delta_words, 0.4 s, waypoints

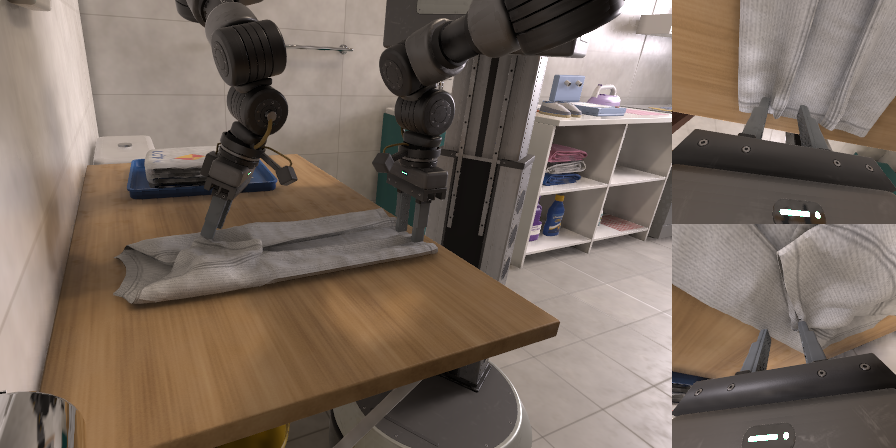R -189 278 661, -36 93 -3, -4 -5 -100, 40. L 147 291 713, 0 100 0, -43 0 90, 40. Base. Camera 318, 2 37 93, 100 -5 0

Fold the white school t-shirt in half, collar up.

R down 1 away 29 tipaway 2 tipleft 1 L left 13 away 27 B500500500
